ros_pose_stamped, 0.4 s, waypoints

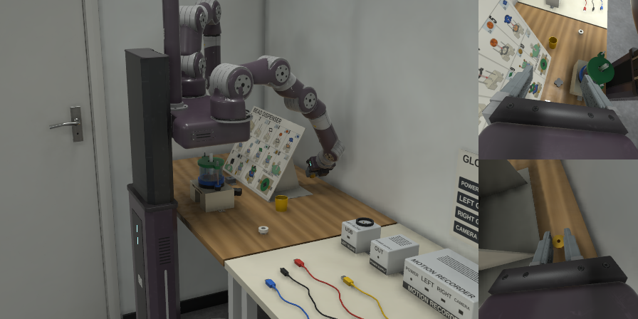R 526 87 53, 9 77 -63, 99 -11 0, 24. L 241 189 250, 7 -76 -64, -100 -9 0, 94. Base. Camera -649 -1792 803, 40 87 -30, 91 -42 0
right_pose: {position: {x: 0.5264, y: 0.0870, z: 0.0534}, orientation: {x: -0.670, y: -0.604, z: -0.322, w: 0.287}}
right_gripper: {position: 0.0243}
left_pose: {position: {x: 0.2406, y: 0.1887, z: 0.2500}, orientation: {x: 0.669, y: -0.612, z: 0.313, w: 0.284}}
left_gripper: {position: 0.0940}
base: {forward: 0.0000, left: 0.0000, turn_left: 0.000}

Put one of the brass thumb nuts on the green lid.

right_pose: {position: {x: 0.5041, y: -0.0715, z: 0.0947}, orientation: {x: -0.723, y: -0.564, z: -0.315, w: 0.246}}
right_gripper: {position: 0.0146}
left_pose: {position: {x: 0.2411, y: 0.1881, z: 0.2501}, orientation: {x: 0.669, y: -0.612, z: 0.312, w: 0.283}}
base: {forward: -0.0017, left: 0.0000, turn_left: 0.000}
